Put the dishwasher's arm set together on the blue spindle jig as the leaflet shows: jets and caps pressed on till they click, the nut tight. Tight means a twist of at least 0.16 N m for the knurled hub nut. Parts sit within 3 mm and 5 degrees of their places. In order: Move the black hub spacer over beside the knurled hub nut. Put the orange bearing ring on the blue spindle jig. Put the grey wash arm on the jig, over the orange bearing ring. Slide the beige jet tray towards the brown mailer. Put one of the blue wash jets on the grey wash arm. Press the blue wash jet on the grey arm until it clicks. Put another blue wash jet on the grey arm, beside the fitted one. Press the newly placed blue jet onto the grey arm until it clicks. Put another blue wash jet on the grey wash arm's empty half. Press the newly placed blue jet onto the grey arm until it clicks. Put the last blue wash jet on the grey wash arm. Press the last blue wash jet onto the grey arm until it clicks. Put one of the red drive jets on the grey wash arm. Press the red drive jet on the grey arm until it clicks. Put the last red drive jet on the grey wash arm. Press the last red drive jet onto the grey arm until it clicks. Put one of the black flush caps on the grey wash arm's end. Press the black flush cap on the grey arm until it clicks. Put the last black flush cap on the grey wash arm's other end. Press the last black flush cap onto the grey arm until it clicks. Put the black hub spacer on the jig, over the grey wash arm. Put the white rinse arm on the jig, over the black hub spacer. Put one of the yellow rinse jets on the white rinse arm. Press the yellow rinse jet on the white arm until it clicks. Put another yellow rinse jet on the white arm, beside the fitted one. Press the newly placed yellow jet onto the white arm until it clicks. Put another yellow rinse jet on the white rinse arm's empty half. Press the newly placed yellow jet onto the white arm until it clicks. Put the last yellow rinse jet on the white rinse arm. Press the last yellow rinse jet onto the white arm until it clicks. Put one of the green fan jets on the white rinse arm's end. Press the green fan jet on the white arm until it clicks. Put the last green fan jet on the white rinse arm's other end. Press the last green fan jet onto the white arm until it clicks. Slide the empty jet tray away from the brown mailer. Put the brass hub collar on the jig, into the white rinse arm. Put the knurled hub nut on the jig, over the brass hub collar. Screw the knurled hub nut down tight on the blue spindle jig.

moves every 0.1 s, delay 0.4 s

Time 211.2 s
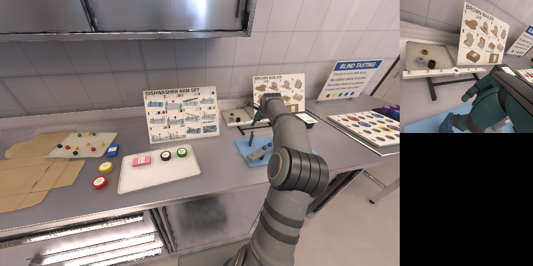C537 R569604405477595521566500575016t513519605i513559605m505536562e548563298

B505571500
B506573501
B506574501
B505574500
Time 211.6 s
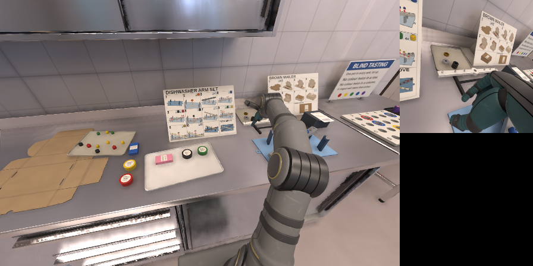C537 R569604405477595521566500575016t513519605i513559605m505536562e552563298

B505574500
B505575501
B505575501
B505573500
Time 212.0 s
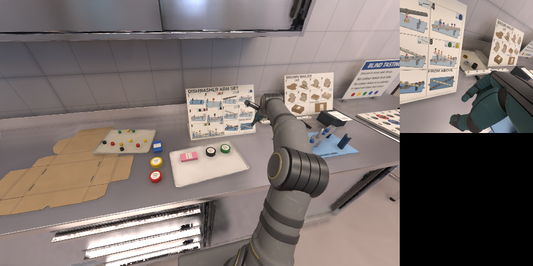C537 R569604405477595521566500575016t513519605i513559605m505536562e552563298

B505572500
B505571500
B505569500
B505566500
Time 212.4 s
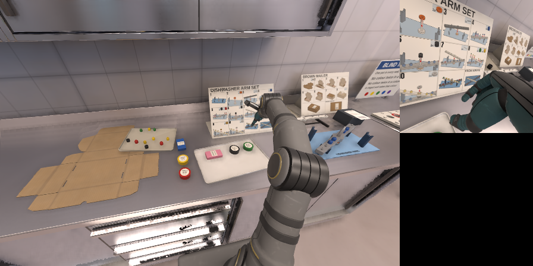C537 R570604405477595521566500575016t513519605i513559605m505536562e552563298

B504563500
B504560500
B504557501
B504554501
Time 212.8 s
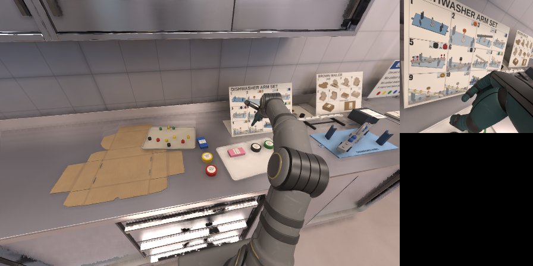C537 R570604405477595521566500575016t513519605i513559605m505536562e548563298

B504550500
B503545500
B503540500
B502536500
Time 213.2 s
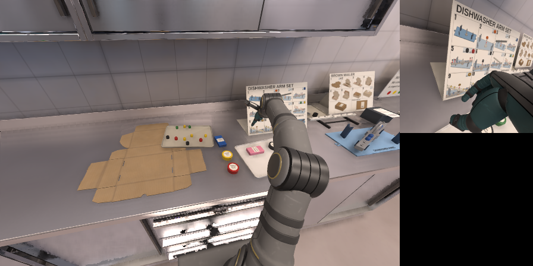C537 R570604405477595521566500575016t513519605i513559605m505536562e551563298

B502531500
B502526500
B502521500
B501515500
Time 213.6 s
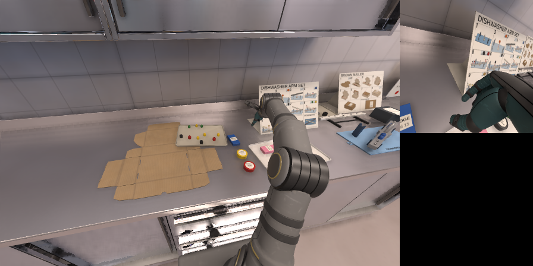C537 R570604405477595521566500575016t513519605i513559605m505536562e550563298

B500510500
hold
hold
hold
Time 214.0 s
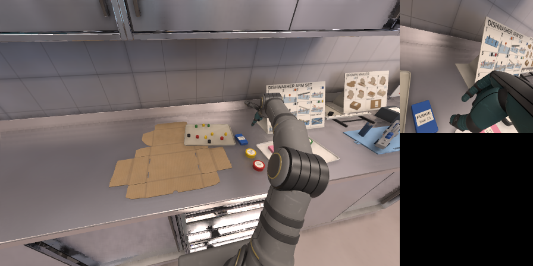C537 R570604405477595521566500575016t513519605i513559605m505536562e549563298

hold
hold
R488505503500499500500
R474510506499497499500
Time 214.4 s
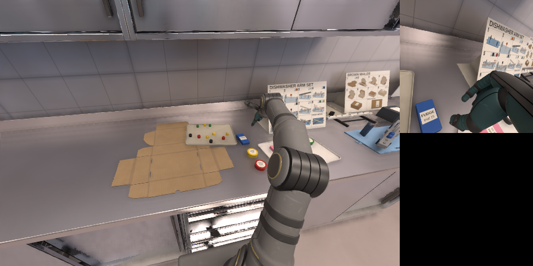C537 R569604405477595521566500575016t513519605i513559605m505536562e548563298

R457517510499495498500
R446521512498493497500
R440524514498492497500
R437525515498491497500
R436525515498490497500
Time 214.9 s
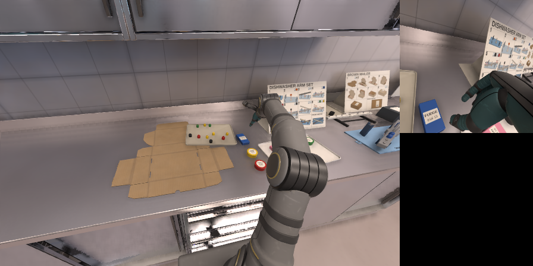C537 R564606406477595520565500576016t513519605i513559605m505536562e546563298

R436525515498489496500
R437524515498489496500
R437525514497490496500
R437525514498490497500
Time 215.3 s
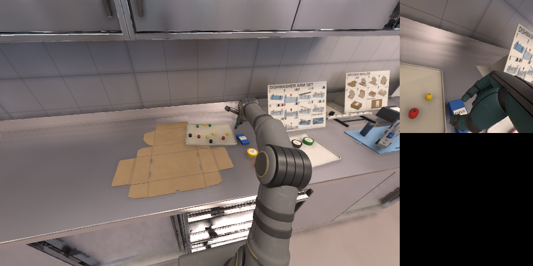C537 R545614411479597515558500582016t513519605i513559605m505536562e540565303

R438525514498491497500
R445521513499493498500
R455517510499495498500
R472511506
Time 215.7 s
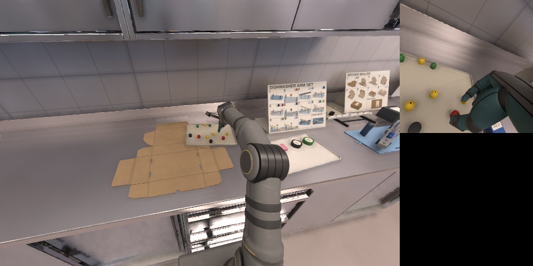C537 R523623416482598510547500588016t513519605i513559605m505536562e533570311

hold
hold
hold
hold
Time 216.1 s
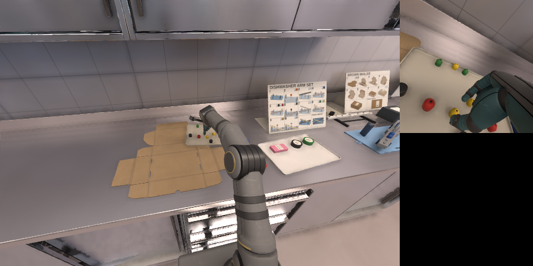C537 R505630420484599507540500592016t513519605i513559605m505536562e526577317

R495504503
R490509505
R487515506
R488519506500500501500
R491519504
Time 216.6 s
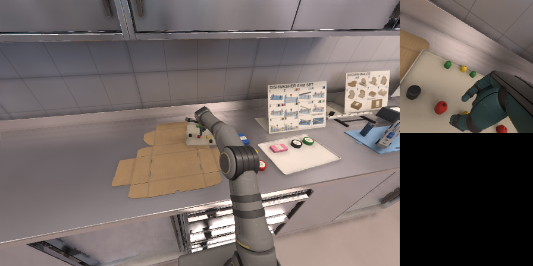C537 R503631420484599507539500592016t513519605i513559605m505536562e526578317

R496517503t500504500i500498500
R499512501501499500500t500506500i500496500
Rt500506500
Rt500505500i500496500
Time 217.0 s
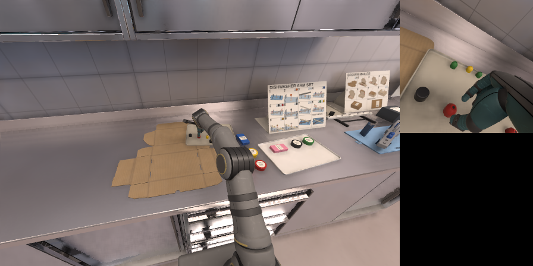C537 R500635422484599506539500592016t513519605i513559605m505536562e524581319

Rt500502499i500498499
Rt500507498i500494498m500500499
Rt500511496i501490497m500500497
Rt500513496i501489497
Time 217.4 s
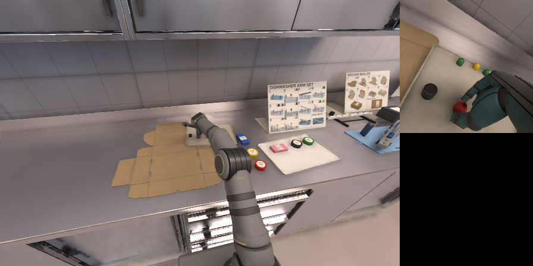C537 R498640423484598507539500592010t513523605i513556605m505536562e523583320

Rm500500497
R500499501t501511497m500500497
R500495501
R502488500m500500497
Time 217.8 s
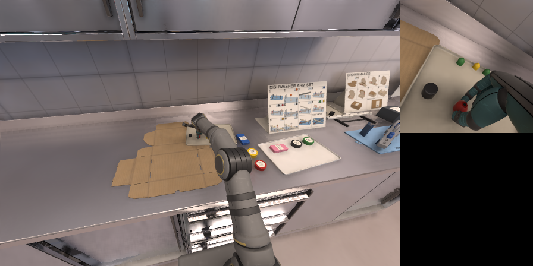C537 R499640423484598507538500592007t513525604i513554605m505536562e523583320

R513476495t500507498i501493498e512488494
R527466490t500503499i501496499m500500497
R542461485
R549461482m500501499
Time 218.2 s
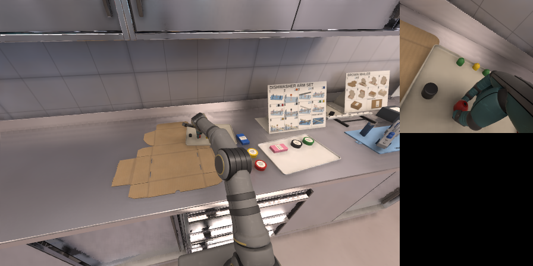C537 R498639423484598507538500592006t513526604i513553605m506537558e523583320

R548466482t500505499
R541472484499500500500t500507499i501494499
R526482490t500508498i501493498m500500499
R513491495t500506499i501494499
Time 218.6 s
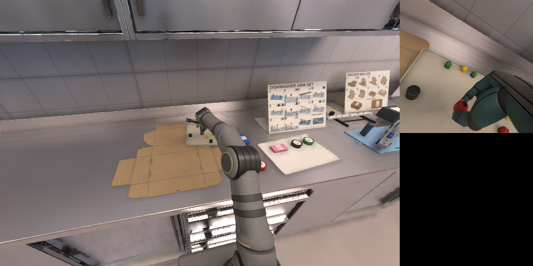C537 R508628419484598507538499592008t513525604i513554605m506537555e530574314

Rt500504499i500496499
Rm500500501
hold
hold
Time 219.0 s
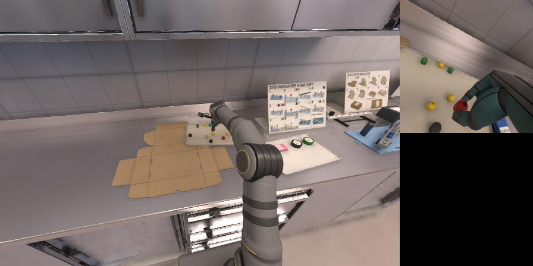C537 R520619415484598507538500592007t513526604i513554605m506537554e535569309

B500499500
B499494500
B497487500
B496480500
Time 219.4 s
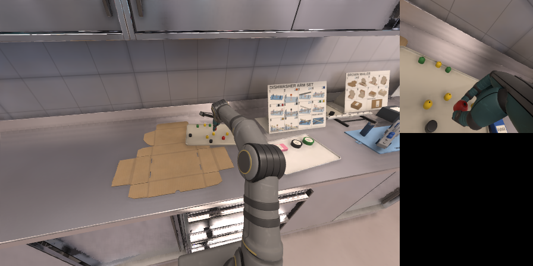C537 R520619414484598507538500592008t513526604i513554605m506537554e535569309

B494473499
B493466499
B492460500
B491455500
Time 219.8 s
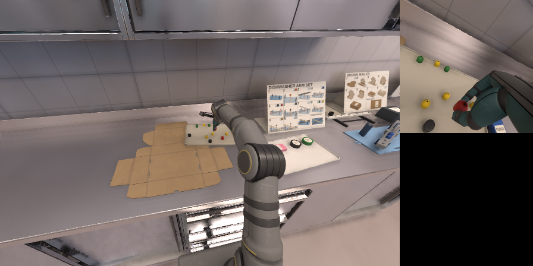C537 R521619414484598507538500592008t513526604i513554605m506537555e537569309

B490450499
B489445499
B488440499
B487437499
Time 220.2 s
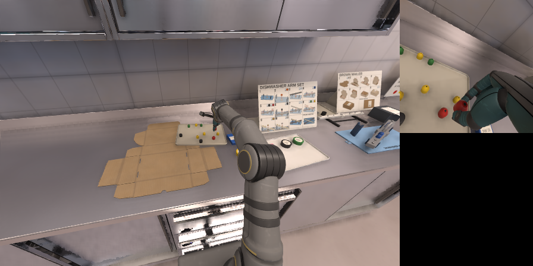C537 R521619414484598507538500592008t513526604i513554605m506537555e536569309

B486434499
B485432499
B485430499
B486429499
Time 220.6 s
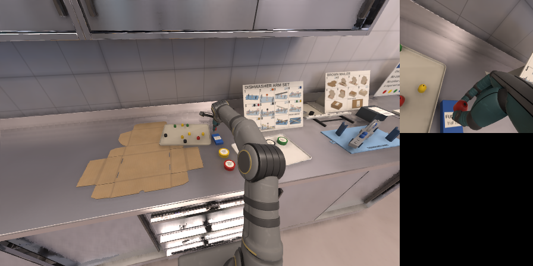C537 R521619414484598507538500592008t513526604i513554605m506537555e539569309

B486428499
B485429499
B485430499
B486432499
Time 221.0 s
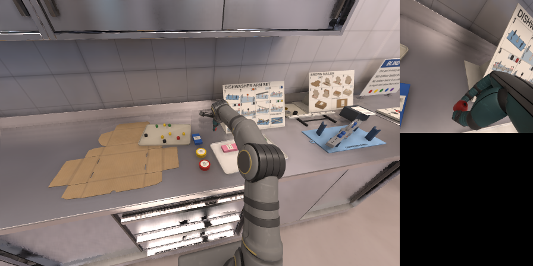C537 R520619414484598507538500592008t513526604i513554605m506537555e539569309

B487435499
B488438499
B488442499
B489446499
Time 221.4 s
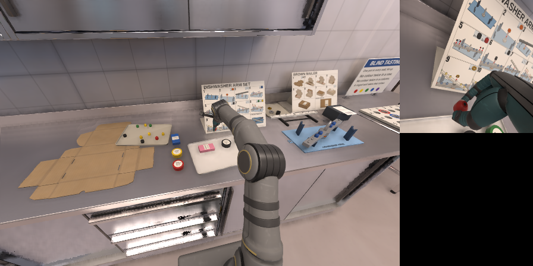C537 R520619414484598507538500592008t513526604i513554605m506537555e539569309

B490451499
B491456499
B492462499
B493468500
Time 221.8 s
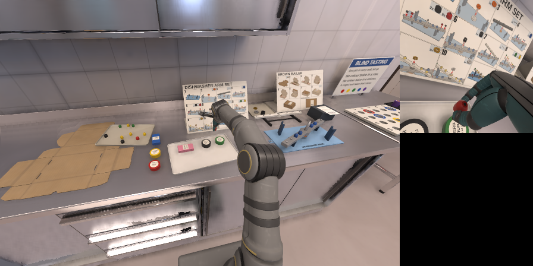C537 R520619414484598507538500592008t513526604i513554605m506537555e535569309

B495475500
B496482500
B498489500
hold
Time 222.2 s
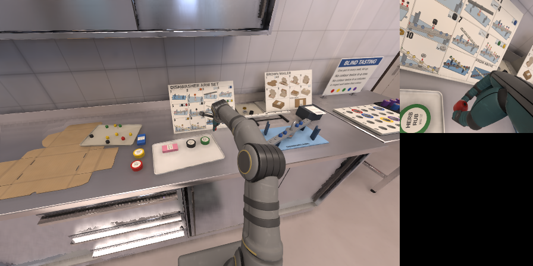C537 R520619414484598507538500592008t513526604i513554605m506537555e536569309

hold
hold
hold
hold
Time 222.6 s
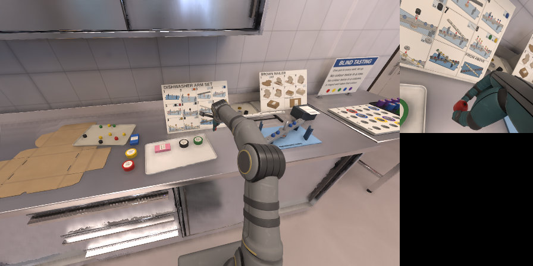C537 R520619414484598507538500592008t513526604i513554605m506537555e535569309

R512500498500503500500
R525500495500506500500
R542500492500510500500
R553499490500514500500
R559500489500518500500
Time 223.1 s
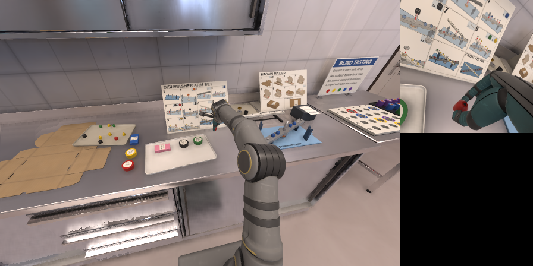C537 R521619414484598507538500592008t513526604i513554605m506537555e535569309

R561500489500520500500
R560501489500521500500
R559500489500521500500
R558501489499521500500
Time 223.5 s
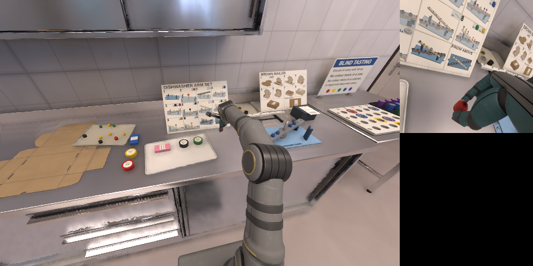C537 R534619412485598509550500587008t513526604i513554605m506537555e538566305

R558501489499522500500
R558501489500522500500
R559500489500521499500
R561500488500520499500
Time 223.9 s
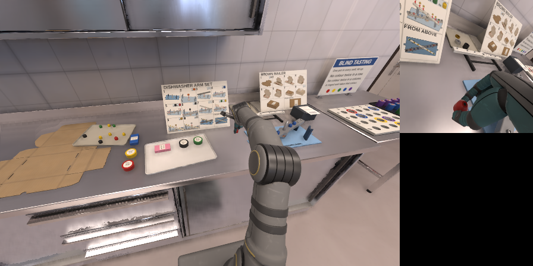C537 R552620409486598512567500575008t513526604i513554605m506537555e540565304

R560500489500519499500
R553501490500515500500
R543500492500511500500
R527500495500506500500
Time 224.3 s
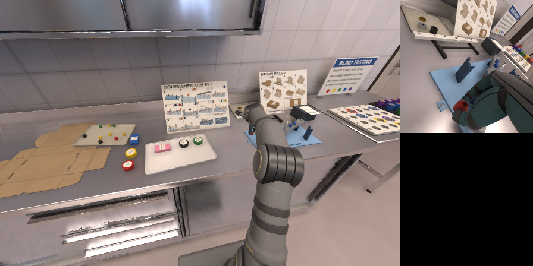C537 R574620404490598515585500553008t513526604i513554605m506537555e544567305

R514499497500503499500
R504500499
hold
hold
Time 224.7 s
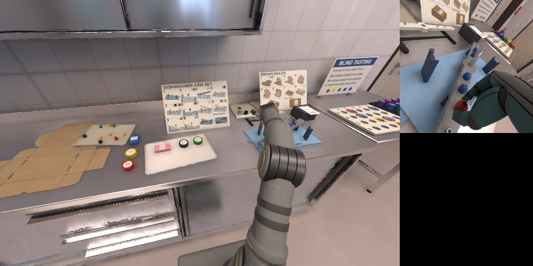C537 R592620401493598516593501538008t513526604i513554605m506537555e547569307

R498504504
R497509507501500500500e503504504
R496513508
R497513506t499504499i501495499
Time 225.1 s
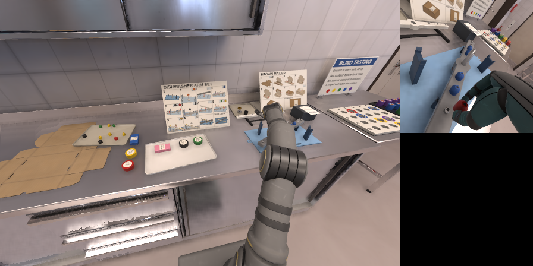C537 R594620401494598516593500536008t513526604i513554605m506537555e547570307

R498513504
R499512502
hold
hold
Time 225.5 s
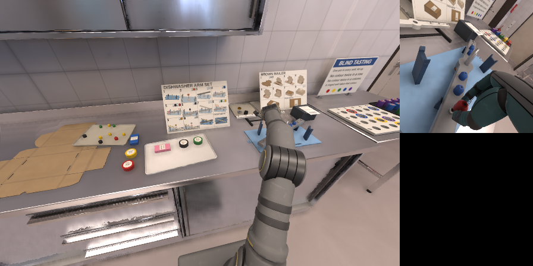C537 R593623402494598517593500536008t513526604i513554605m506537555e548571308

hold
R500500500
hold
hold
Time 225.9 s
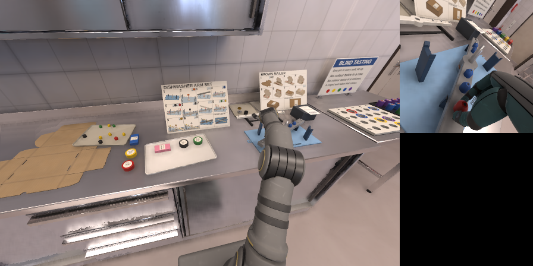C537 R592627403494598517593500536008t512526604i513554605m506537555e548572309

Rt500502499i500497499
R500500500t500501500i500500501
Rt500499500i500501500
R500498500t500498500i500502500
R501490500t500497500i500502499
R502483500499500500500t500497500i500503500
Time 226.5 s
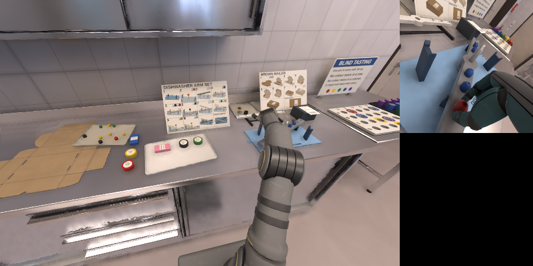C537 R592627403494598517593500536008t512525604i513555605m506537555e548572309

R502484500t500496500m500500502
Rt501503500i500498500m500499508
Rt501505500i500495500
R500499500
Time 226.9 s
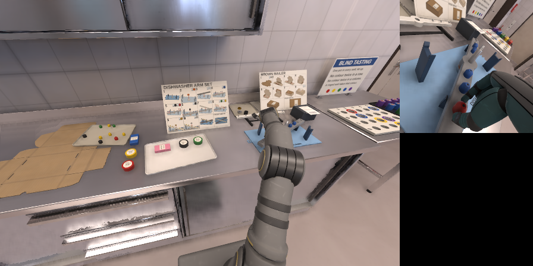C537 R593625403494598517593499536011t512523604i513557605m506537555e548572309

Rt501504500i500495500
Rt500504500i500495500
Ri500495500
R500500500t500504500i500495500
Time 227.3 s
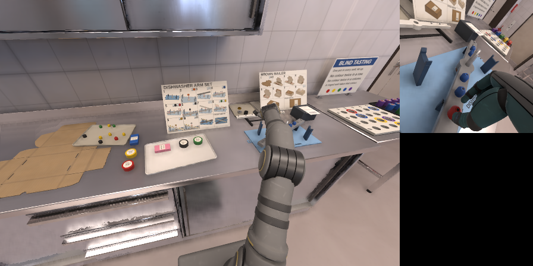C537 R593622403494598516593500536007t512526604i513554605m506536562e548572309

R500501500t500501500i500498500
R500503500t501505498i501494498m500500499
R500506500t500500499i500498500
R500509500t500504499i501495499
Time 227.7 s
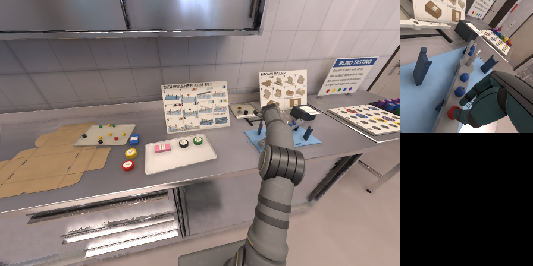C537 R593622403494598516593500536002t513529604i513550606m506536563e548572309

R500510500t500507498i501492497m500500497
R500512500t501510497i502490496
Rt500504499i501496498
R499512501m500500497
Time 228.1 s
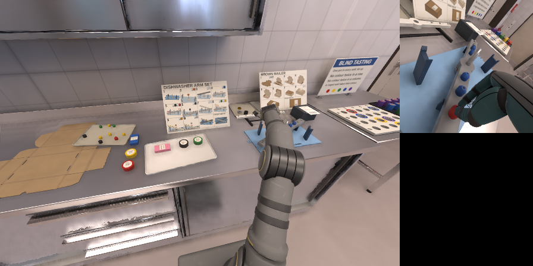C537 R593623403494598516593500536000t513532603i514545605m506536562e548572309

hold
R500511501
hold
hold
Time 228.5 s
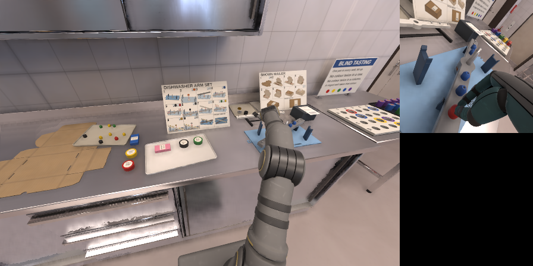C537 R593624403494598517593499536000t514533603i514544605m506536559e548572309

R500506501
R500501501
R500497501
R498494500
R492489499
R484485497i500497499
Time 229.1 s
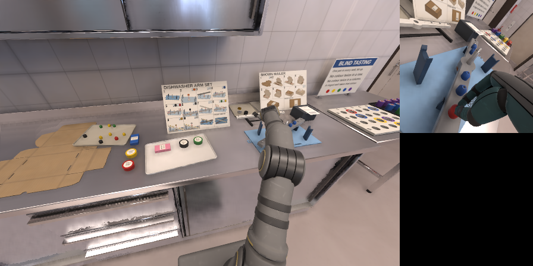C537 R593624403494598517593499536000t514534603i514545604m506536557e548572309

R468488494t500498500i500501500m500500501
R456493491t500491501i499509501m500500503
R453498491t500486501i499515501m499500504
R459500492m499500504
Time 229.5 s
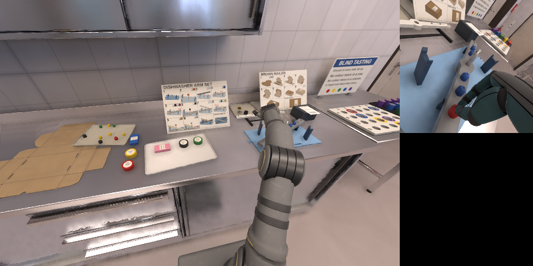C537 R592621403494598516593500536000t513534603i514544604m506536557e548571308

R474500495m500500502
Rm500500502
hold
hold
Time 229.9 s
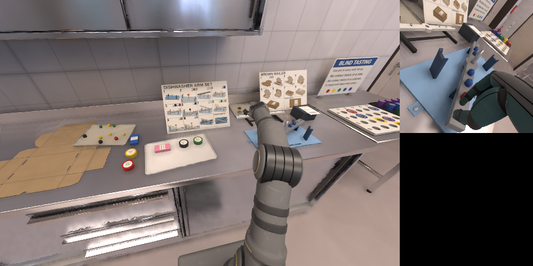C537 R577619400494598517593499536011t513523604i513556605m505536561e541565303

R500500500
hold
B500502500
B502507500
B504514500
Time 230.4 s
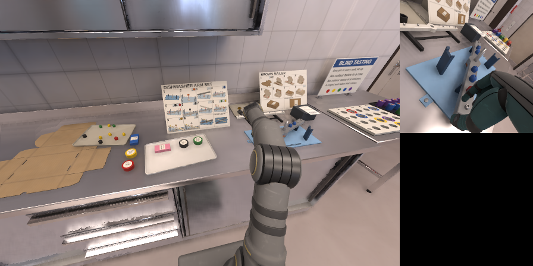C537 R573619399494598516593500536015t513520604i513559605m505536563e540564303

B505522500
B506529500
B508536499
B510542499
B512549500
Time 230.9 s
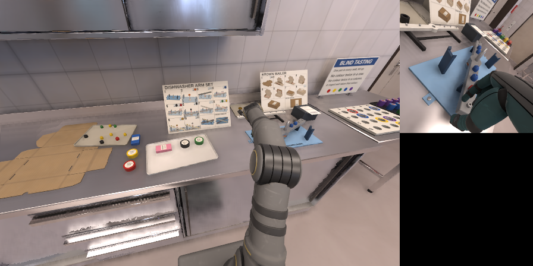C537 R573619399494598516593500536015t513520604i513559605m505536563e538564302

B513554500
B514558499
B515562499
B515566500
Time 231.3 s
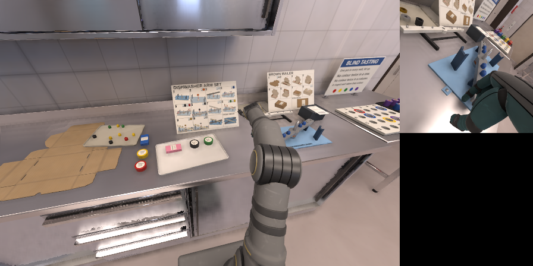C537 R573619399494598516593500536015t513520604i513559605m505536563e539564303

B516568500
B516570499
B516570499
B516570499
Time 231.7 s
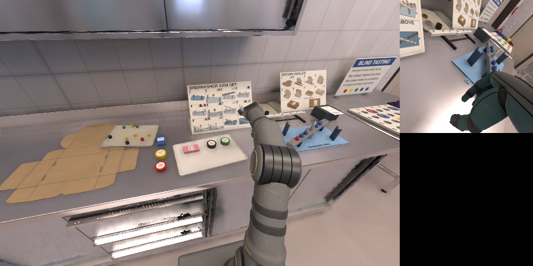C537 R573619399494598516593500536015t513520604i513559605m505536563e539564303

B516569500
B516567500
B516564499
B515560499
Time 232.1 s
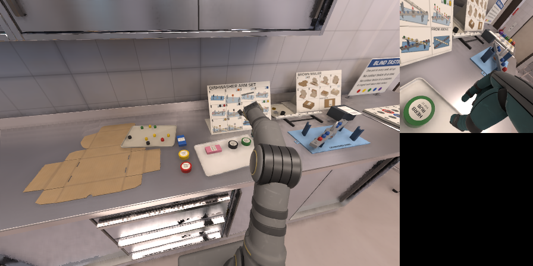C537 R573619399494598516593500536015t513520604i513559605m505536563e540564303

B513556500
B512552500
B511546499
B509540499
